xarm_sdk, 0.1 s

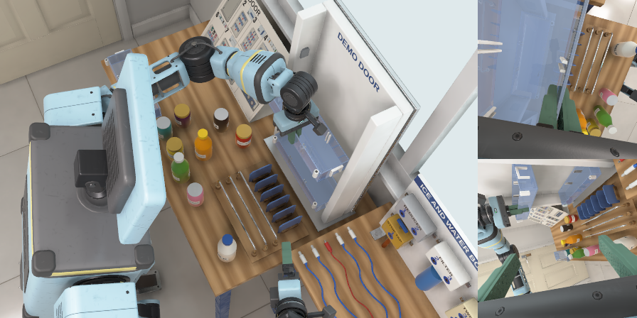R 474 -191 423, 19 87 -46, 6 -48 -88, 110. L 574 161 378, 4 -11 -99, -96 -29 0, 4. Base. Camera 253 -499 1712, 11 42 -90, 98 -18 4
right.set_servo_cartesian([474.2, -191.1, 422.6, -117.7, -8.4, -8.1])
right.set_gripper_position(850)
left.set_servo_cartesian([574.1, 161.3, 377.7, -179.8, -6.9, -72.9])
left.set_gripper_position(29)
base.move(0.0, 0.0, 0.0)

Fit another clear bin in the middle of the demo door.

right.set_servo_cartesian([474.1, -191.2, 422.5, -117.7, -8.3, -8.1])
left.set_servo_cartesian([584.2, 163.8, 378.0, -179.6, -6.9, -72.9])
left.set_gripper_position(0)
base.move(-0.1, 0.1, 0.0)
